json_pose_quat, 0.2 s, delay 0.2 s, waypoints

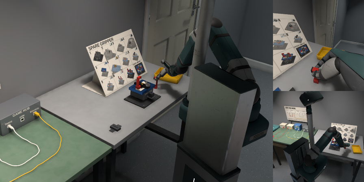R 148 676 72, -42 52 -74, 80 60 -2, 2, tips 15 34 125, 16 58 126, 7 44 67. Base. Camera -1063 -760 1017, 52 70 -49, 82 -57 6
{"arm": {"position": [0.148, 0.676, 0.072], "rotation": [0.326, -0.418, -0.834, -0.151], "gripper": 0.002, "thumb": [0.015, 0.034, 0.125], "index": [0.016, 0.058, 0.126], "middle": [0.007, 0.044, 0.067]}, "base": [0.000, 0.000, 0.000]}

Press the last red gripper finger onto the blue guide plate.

{"arm": {"position": [0.148, 0.676, 0.071], "rotation": [0.255, -0.374, -0.886, -0.098], "gripper": 0.000, "thumb": [0.015, 0.043, 0.123], "index": [0.017, 0.049, 0.124], "middle": [0.007, 0.044, 0.064]}, "base": [0.001, 0.000, 0.000]}
